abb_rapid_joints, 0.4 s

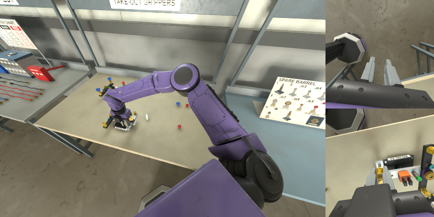R joints 111 8 52 76 101 76 77, 548 -29 118, -1 0 -100, 70 71 -1, 17. L joints 134 104 62 126 -38 -137 2, 351 429 221, 0 0 -100, 96 27 0, 26. Torso joints 735. Base. Head -30 48. Camera 118 -39 669, 58 -33 -75, -50 -87 0
T_ROB_R: MoveAbsJ [111.2,7.8,52.1,76.4,100.5,76.1,76.8], vmax, fine, tool0;
T_ROB_R: g_MoveTo 17.4;
T_ROB_L: MoveAbsJ [133.6,103.8,61.8,125.7,-37.6,-137.2,2.2], vmax, fine, tool0;
T_ROB_L: g_MoveTo 26.0;
Set_torso [735.2];
Set_base [0.0,0.0,0.0];
Set_head [-29.9,48.4];

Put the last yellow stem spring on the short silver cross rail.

T_ROB_R: MoveAbsJ [110.3,7.4,51.9,76.0,100.3,75.4,77.3], vmax, fine, tool0;
T_ROB_R: g_MoveTo 0.2;
T_ROB_L: MoveAbsJ [133.6,103.6,61.7,125.5,-37.6,-137.1,2.1], vmax, fine, tool0;
